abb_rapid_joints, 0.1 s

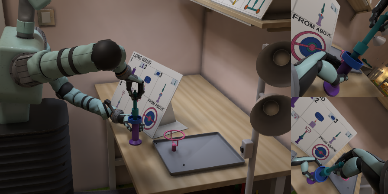R joints 108 68 -96 132 78 -74 109, 455 -123 949, -2 1 -100, 98 21 -1, 3, tips 11 32 104, 18 51 105, 4 43 104. L joints 30 17 -50 92 7 -11 108, 457 -117 803, 0 -99 -17, -100 0 0, 23, tips 13 -21 104, 18 -56 105, 5 -56 105. Torso joints 204. Base. Camera 155 -1522 1555, 22 89 -39, 97 -24 0
T_ROB_R: MoveAbsJ [108.0,68.0,-96.2,132.3,77.8,-74.0,108.8], vmax, fine, tool0;
T_ROB_R: g_MoveTo 2.7;
T_ROB_R: Set_thumb [10.7,31.9,103.9];
T_ROB_R: Set_index [17.8,51.4,105.4];
T_ROB_R: Set_middle [3.7,43.1,104.3];
T_ROB_L: MoveAbsJ [29.6,16.7,-49.6,92.2,6.7,-11.3,108.3], vmax, fine, tool0;
T_ROB_L: g_MoveTo 22.6;
T_ROB_L: Set_thumb [13.0,-20.7,104.1];
T_ROB_L: Set_index [18.3,-55.6,105.3];
T_ROB_L: Set_middle [4.5,-56.3,105.1];
Set_torso [204.0];
Set_base [0.0,0.0,0.0];

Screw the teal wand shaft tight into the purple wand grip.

T_ROB_R: MoveAbsJ [116.5,57.5,-102.6,129.6,90.8,-92.8,145.2], vmax, fine, tool0;
T_ROB_R: g_MoveTo 0.0;
T_ROB_R: Set_thumb [15.8,47.3,97.7];
T_ROB_R: Set_index [16.8,39.4,101.3];
T_ROB_R: Set_middle [3.9,41.9,103.7];
T_ROB_L: MoveAbsJ [29.4,16.5,-49.6,91.8,6.3,-11.0,108.0], vmax, fine, tool0;
T_ROB_L: g_MoveTo 8.0;
T_ROB_L: Set_thumb [15.7,-63.8,80.1];
T_ROB_L: Set_index [16.3,-23.6,88.4];
T_ROB_L: Set_middle [4.3,-39.3,97.1];
Set_base [0.0,-0.1,0.0];
